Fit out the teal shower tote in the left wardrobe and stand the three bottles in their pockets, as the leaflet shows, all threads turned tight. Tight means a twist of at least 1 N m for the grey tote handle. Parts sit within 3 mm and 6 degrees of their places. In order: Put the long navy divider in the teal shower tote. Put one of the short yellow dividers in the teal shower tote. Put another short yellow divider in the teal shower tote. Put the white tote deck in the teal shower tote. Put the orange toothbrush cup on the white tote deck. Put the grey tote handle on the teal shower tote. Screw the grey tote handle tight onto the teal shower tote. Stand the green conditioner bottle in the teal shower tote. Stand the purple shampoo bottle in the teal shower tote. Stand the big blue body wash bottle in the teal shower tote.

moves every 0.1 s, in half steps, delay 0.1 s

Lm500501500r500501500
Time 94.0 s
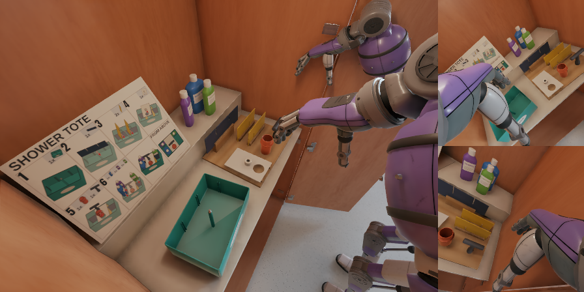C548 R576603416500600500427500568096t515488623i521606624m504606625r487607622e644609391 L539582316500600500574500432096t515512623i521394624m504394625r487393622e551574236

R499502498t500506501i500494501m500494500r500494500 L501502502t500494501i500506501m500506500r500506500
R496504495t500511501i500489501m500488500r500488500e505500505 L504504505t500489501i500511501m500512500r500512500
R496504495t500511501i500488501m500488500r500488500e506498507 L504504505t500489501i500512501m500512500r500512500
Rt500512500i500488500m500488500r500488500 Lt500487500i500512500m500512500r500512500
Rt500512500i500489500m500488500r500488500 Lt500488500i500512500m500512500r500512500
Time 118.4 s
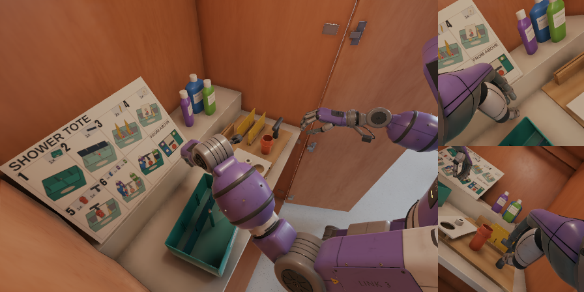C548 R574647395445581521424441529014t515533624i521561625m504562625r487561621e679621336 L477636354503598518572510431016t515468625i521438625m504438625r488437622e533622273

L569514586508500496500e491490513
L569514584508500496500e485484517
L571516586508500494500e483480523
L569516584508500494500e496486536
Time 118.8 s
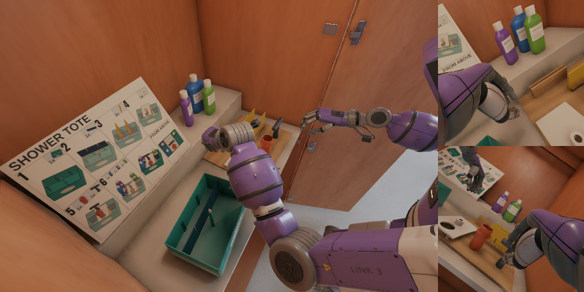C548 R574647395445581521424441529014t515533624i521561625m504562625r487561621e679621336 L493640374507597523572511432016t515468625i521438625m504438625r488437622e530619278

L569516586508498494500e515496551
L569516586508498494500
L569516586508500496500
L571516588508500496500
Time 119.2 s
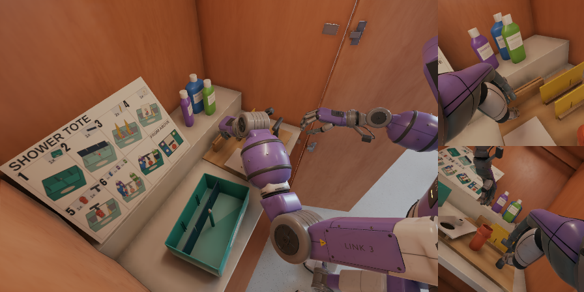C548 R575647395445581521424441529014t515533624i521561625m504562625r487561621e679621336 L506643389510596527573511433016t515468625i521438625m504438625r488437622e533618286

L571516586508498496500e524486561
L573516588508498496500e505470556
L569514584508500496500e499458556
L567514584508500494500e506454564
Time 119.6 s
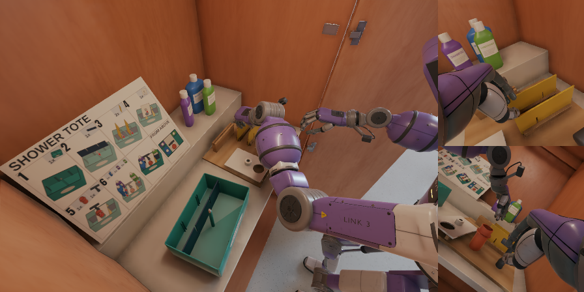C548 R574647395445581521425441529014t515533624i521561625m504562625r487561621e679621336 L523646410514593533574512434016t515468625i521438625m504438625r488437622e539613302

L565514582508498494500e514452567
L554512565506498496500e517460557
L539506548504500498500e517468543
L519504525e509482524
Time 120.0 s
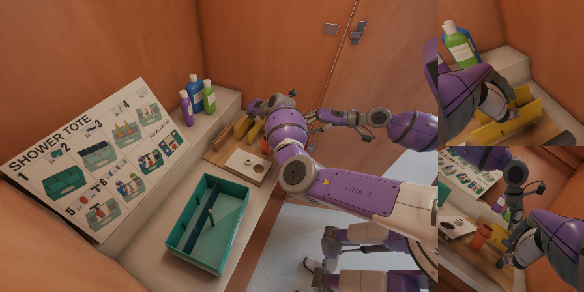C548 R575647395445581521425441529014t515533624i521561625m504562625r487561621e679621336 L534649424516592536575512435016t515468625i521438625m504438625r488437622e542605314

Le504494508
hold
hold
L500526500e498498502
